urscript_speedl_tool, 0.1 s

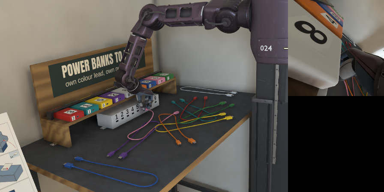R -31 447 1319, 6 100 7, 75 -9 66, 7, tips 12 29 104, 20 51 106, 4 47 105, -8 36 47, -18 35 43. Base. Camera 1322, -2 29 96, 100 9 0

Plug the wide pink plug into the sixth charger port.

speedl(in_tool([-0.003, 0.000, -0.001, 0.00, 0.00, 0.00]), a=5)
rq_move(255)
set_thumb([-0.004, -0.057, 0.016])
set_index([0.007, 0.045, 0.010])
set_middle([0.006, 0.040, 0.010])
set_ring([0.001, -0.001, 0.013])
set_little([0.004, -0.010, 0.010])
set_base([0.000, 0.000, 0.00])
